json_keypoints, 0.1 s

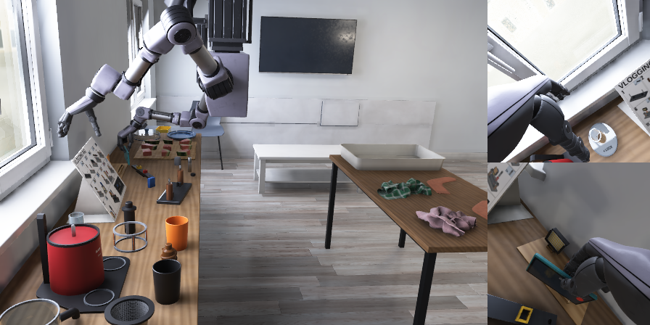R 525 -482 129, 0 -1 -100, 93 35 0, 3, tips 15 37 124, 21 55 126, 5 55 125, -11 40 59, -27 38 55. L 517 347 406, 0 0 -100, -100 0 0, 96, tips 15 12 123, 26 -105 124, 5 -106 125, -16 -106 122, -40 -102 103. Base. Camera 76 1848 743, -9 -96 -28, -100 8 3
{"right": {"points": [524.6, -480.8, 248.9, 514.3, -486.1, 129.0, 535.4, -478.0, 128.9], "thumb": [14.8, 37.2, 123.9], "index": [21.1, 55.1, 125.5], "middle": [5.0, 54.6, 125.4], "ring": [-11.5, 40.2, 59.3], "little": [-27.1, 37.5, 54.7]}, "left": {"points": [516.9, 347.2, 526.1, 458.9, 347.1, 406.1, 574.9, 347.0, 406.2], "thumb": [15.0, 12.0, 123.1], "index": [25.9, -105.4, 124.4], "middle": [5.0, -106.2, 125.3], "ring": [-16.1, -106.3, 121.7], "little": [-39.7, -102.0, 103.2]}, "base": [0.0, 0.0, 0.000]}

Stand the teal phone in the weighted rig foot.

{"right": {"points": [493.6, -488.4, 260.3, 486.0, -494.0, 140.3, 502.0, -481.9, 140.4], "thumb": [18.3, 63.8, 111.5], "index": [20.1, 40.5, 119.3], "middle": [5.0, 41.3, 117.6], "ring": [-11.4, 40.7, 58.3], "little": [-27.1, 38.0, 53.9]}, "left": {"points": [517.0, 347.0, 526.2, 459.0, 347.0, 406.1, 575.0, 347.0, 406.2]}, "base": [-0.1, 0.3, 0.000]}
